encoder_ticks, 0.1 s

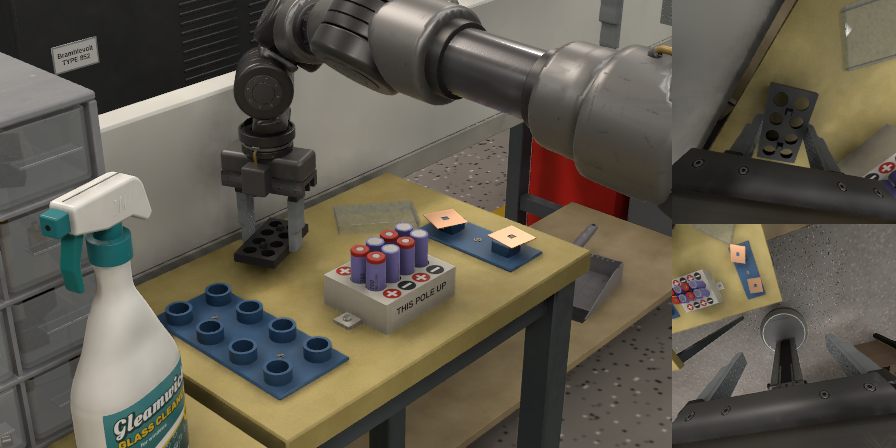R joints 156 9 -127 122 -34 44 -156, 377 -88 309, 0 0 -100, 0 -100 0, 110. L joints 95 4 -130 40 -66 33 66, 689 216 30, 0 0 -100, -90 -43 0, 55. Torso joints 849. Camera -281 972 681, 66 -59 -46, -67 -74 -2
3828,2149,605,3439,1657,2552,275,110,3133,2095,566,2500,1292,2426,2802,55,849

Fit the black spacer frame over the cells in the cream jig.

3829,2148,606,3440,1657,2552,276,110,3193,2147,633,2630,1249,2372,2820,45,849
